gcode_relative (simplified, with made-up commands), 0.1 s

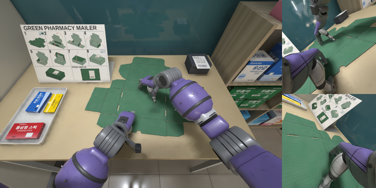R 554 26 14, 2 1 -100, 70 72 2, 96, tips 14 -12 123, 21 106 124, 3 115 124, -13 107 122. L 363 84 0, 11 -1 -99, -99 9 -11, 29, tips 16 -16 107, 16 -77 108, 6 -43 74, -10 -40 66. Base. Head 7 53. Camera 140 8 546, 60 7 -79, 12 -99 0

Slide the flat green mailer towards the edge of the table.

T1 G91 G1 X0.0 Y0.0 Z0.0 A0.0 B0.0 C0.0 S93.0
T1 M100 (middle) 0.3 -1.9 0.4
T2 G91 G1 X-0.1 Y-0.1 Z2.8 A0.0 B0.0 C0.0 S27.6
